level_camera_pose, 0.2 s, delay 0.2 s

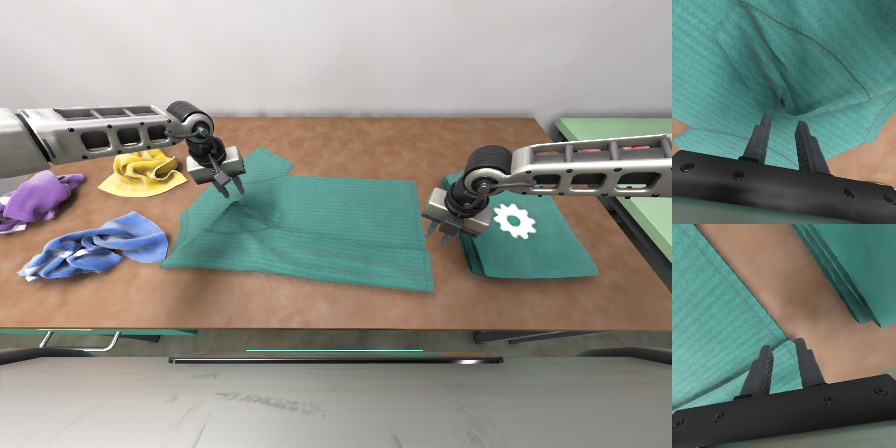R 237 462 257, 0 100 0, 88 0 -48, 28. L -277 465 396, -1 100 5, -94 0 -34, 30. Base. Head 0 58. Camera 1337, 0 85 53, 100 0 0
R559615314500600500588500452028 L431616349499600505406500466030 B500500500 E500500

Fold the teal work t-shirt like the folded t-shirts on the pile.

R558616313500600500569500428032 L431616349499600503415500447037
